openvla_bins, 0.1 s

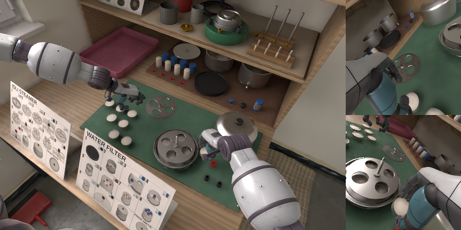R 149 160 919, -5 63 77, -21 -76 61, 46, tips 21 23 153, 34 89 155, 9 89 154. L -213 -46 1090, -3 63 77, -87 36 -33, 22, tips 25 -28 133, 25 -88 135, 8 -54 93. Base. Camera 926, 3 -63 -77

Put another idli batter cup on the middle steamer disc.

112 121 128 128 128 128 67 128 128 128 128 128 128 128 128 128 127 128 129 128 128 128 47 128 128 128 128 128 128 128 128 128 128 128 128
